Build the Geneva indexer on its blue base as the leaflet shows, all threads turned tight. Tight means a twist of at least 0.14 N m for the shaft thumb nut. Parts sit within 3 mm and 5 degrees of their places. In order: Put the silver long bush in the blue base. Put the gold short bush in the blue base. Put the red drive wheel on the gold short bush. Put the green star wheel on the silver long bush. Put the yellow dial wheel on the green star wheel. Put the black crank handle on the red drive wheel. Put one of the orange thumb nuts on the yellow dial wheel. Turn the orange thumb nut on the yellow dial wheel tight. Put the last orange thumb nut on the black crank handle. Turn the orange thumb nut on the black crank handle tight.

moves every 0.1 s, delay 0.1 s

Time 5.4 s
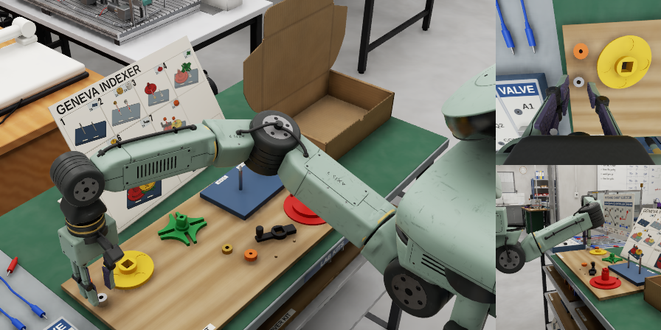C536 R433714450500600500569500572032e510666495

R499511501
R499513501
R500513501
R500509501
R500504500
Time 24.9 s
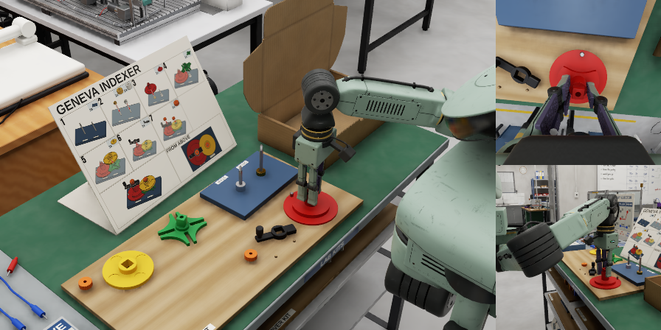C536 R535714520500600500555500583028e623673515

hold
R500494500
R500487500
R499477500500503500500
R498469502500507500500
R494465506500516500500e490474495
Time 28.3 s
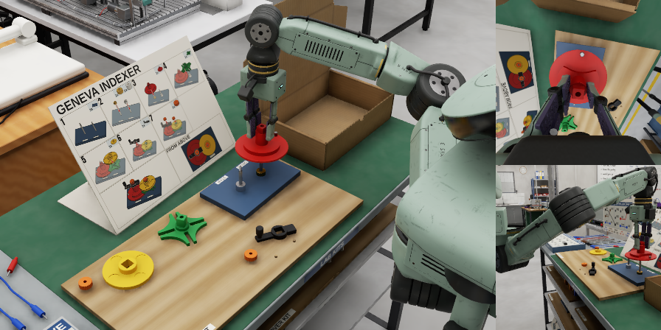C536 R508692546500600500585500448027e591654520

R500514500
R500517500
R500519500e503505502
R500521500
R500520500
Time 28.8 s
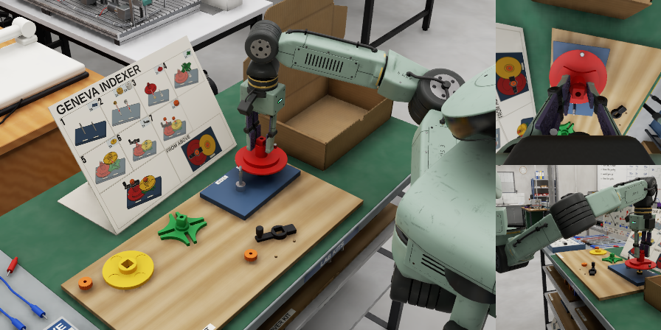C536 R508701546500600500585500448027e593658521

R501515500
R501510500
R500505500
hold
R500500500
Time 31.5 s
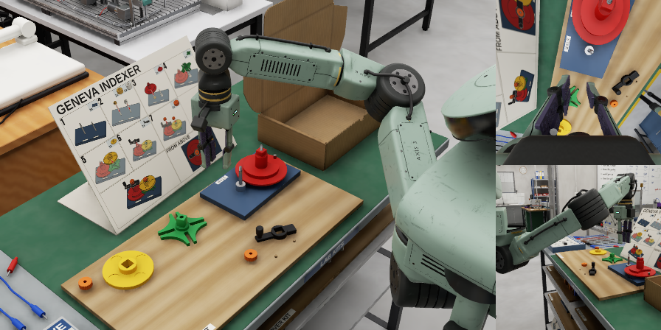C536 R482694519501600500592499461029e570655521

R466516465500495500500e462518502
R473521471500497501500
R481524479500498501500
R489522489
R496516496
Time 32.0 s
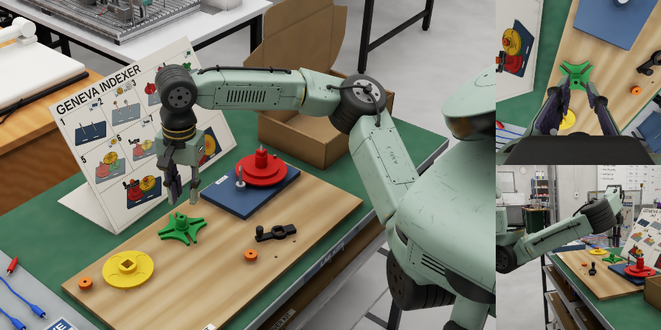C536 R467704503500600500595500468029e553662521

R500509500
R500503500
hold
R500500500
hold
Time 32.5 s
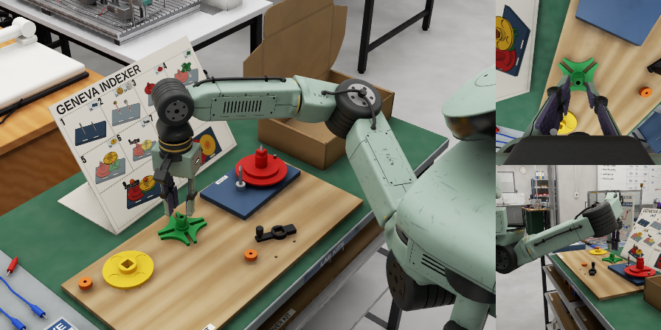C536 R466709502500600500595500469029e552664522

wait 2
R500504500
R500508500
R500513500
R500515500
R500514500
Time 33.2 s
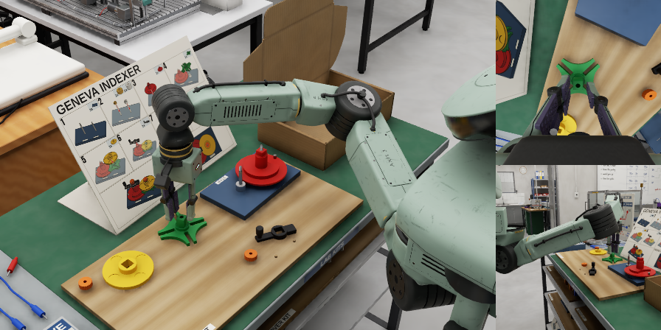C536 R466713502500600500595500469029e552666523

R500510500
R500505500
Re501497499
hold
R500499500500500500480
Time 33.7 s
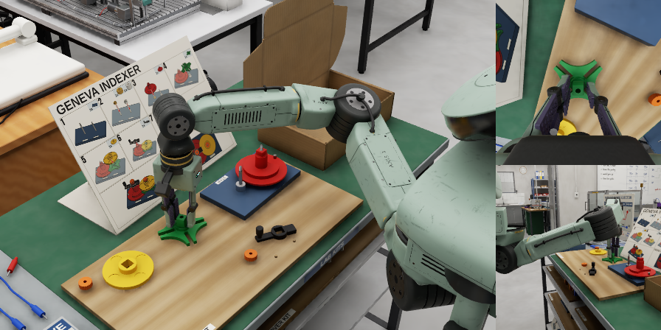C536 R466717502500600500595500469029e552668524

hold
R500500500
hold
hold
hold
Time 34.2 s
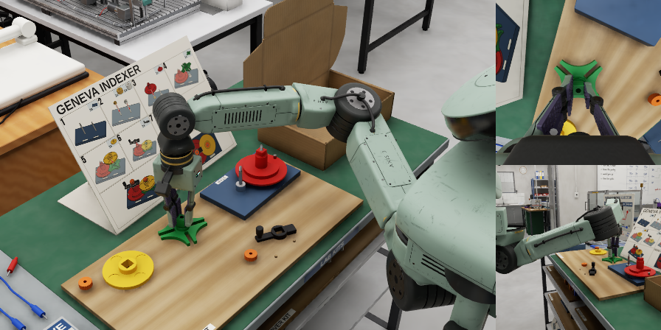C536 R466717502500600500595500469018e553667523

hold
hold
R500494500
R501487501500499500500
R503477503500497500500
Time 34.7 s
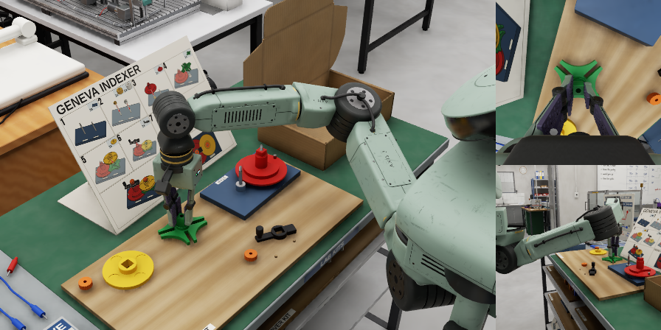C536 R466715502500600500595500469017e553667523

R507470506500494500500
R514469513500484500500
R520472520500474500500e518496503
R525478525500468499500e521500505
R527482527500465499500e522505506
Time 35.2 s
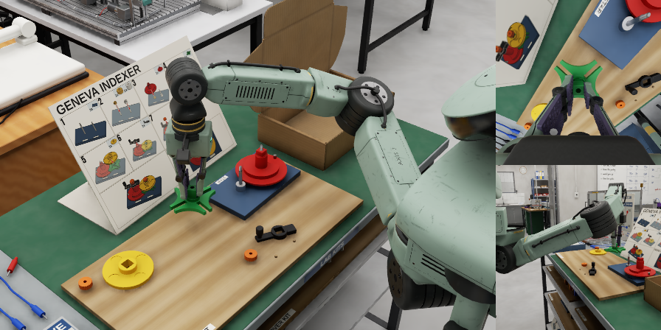C536 R473700509499600500600501499017e558664523

R528485527500464499500e522507506
R528485527500463499500e524498502
R528484527500464500500e525493500
R528485527500465500500e524497500
R526494526500472500500e525496499
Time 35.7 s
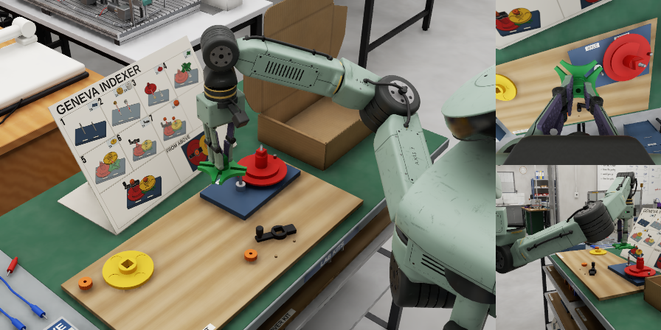C536 R488691523500600500579501561017e571664525

R522504522500481499500e523497499
R513509513501491499500e515501500
R505511505
R501508501
hold
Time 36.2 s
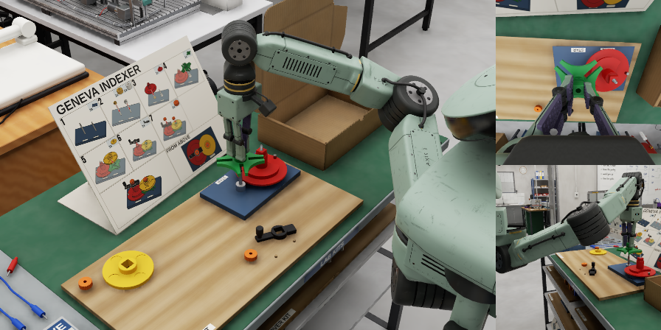C536 R496694531500600500562500578017e580664526

R500501500
hold
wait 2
R500501499
R499503499
R499506500
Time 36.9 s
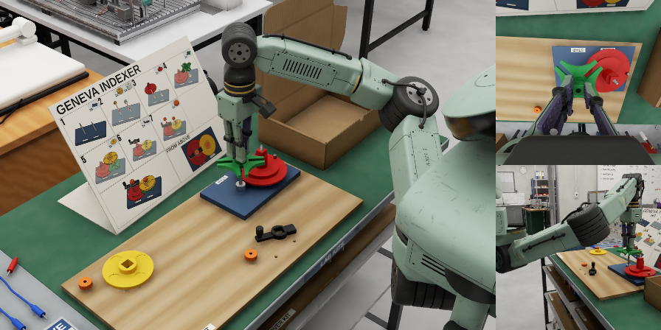C536 R496695531500600500562500578017e580665526

R500508500
R500509500
R500510500
R500513500
R501516500
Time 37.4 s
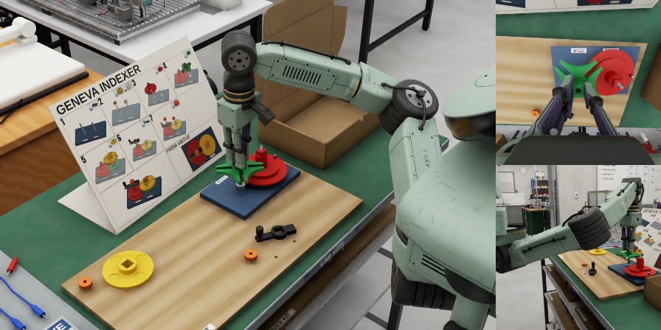C536 R496699531500600500562500578017e581667527

R500516500
R500512500e504504501
R500508500
R500506500
R500506500
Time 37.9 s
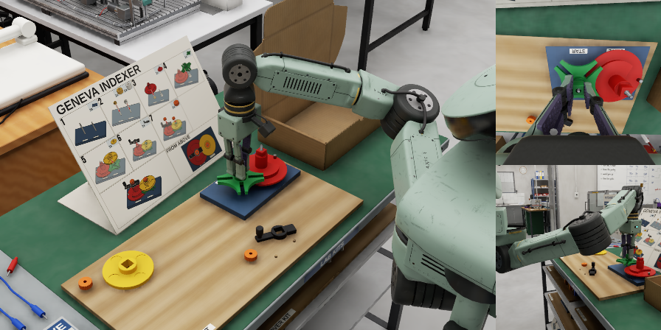C536 R496706531500600500562500578017e582670528

R500506500
hold
hold
hold
R500500500500500500510
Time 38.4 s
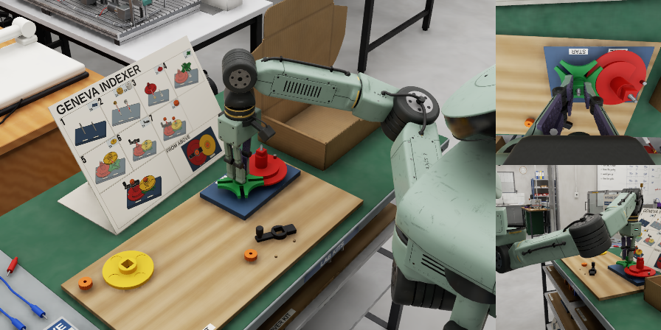C536 R496709531500600500562500578017e583672528

hold
hold
hold
hold
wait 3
R500494500
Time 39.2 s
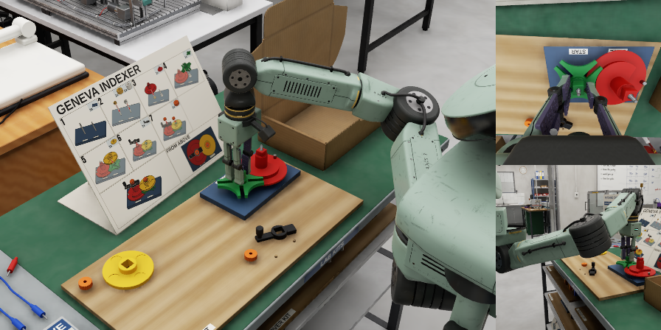C536 R496709531500600500562500578028e583672528

R500486500500500500518
R499475499
R498468497e494482494
R491466490500499500500e487480493
R483473481500498500500e479483494
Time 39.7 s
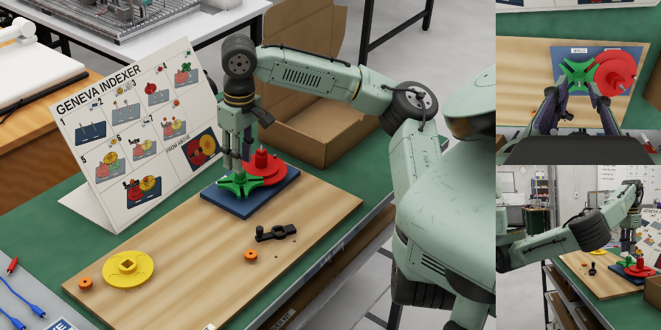C536 R495699531500600500562500578039e581667527

R473487471500497500500e473489495
R468502466500496500500e470496497
R466509463500495500500e468499497
R465510462500495500500e466500496
R466510462500494500500e465500494
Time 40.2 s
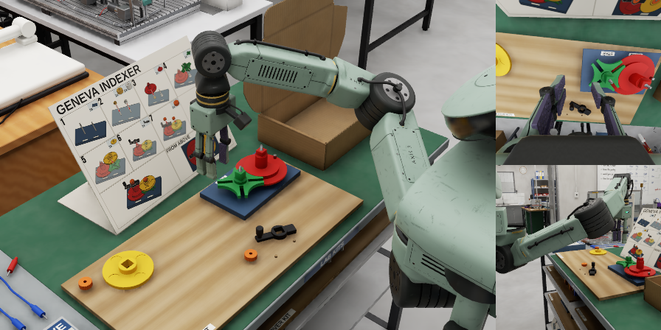C536 R479694513501600500557500582045e562662523

R466510463499494501500e465501492
R465511462499495501500e463502490
R465510461500495501500e462502488
R465510461500494501500e461502486
R465510462500494501500e463503484
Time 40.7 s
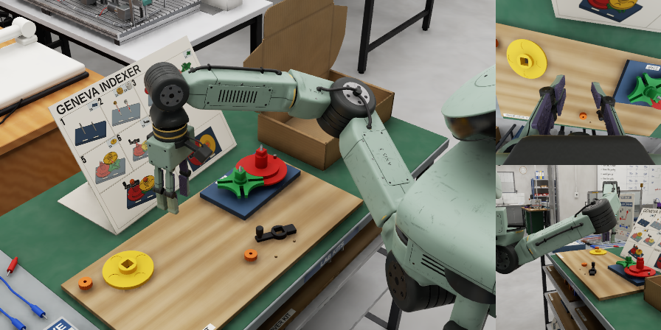C536 R462699494500600500549500587045e546662519

R465511463500495500500e462504481
R467511464500496500500e464503479
R472517469500497501500
R480522477500498501500
R488521488
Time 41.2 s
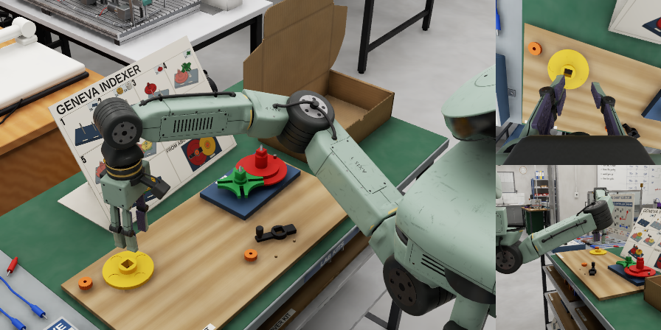C536 R444707474501600500541499591045e524666508

R495515496
R499509499
hold
hold
hold
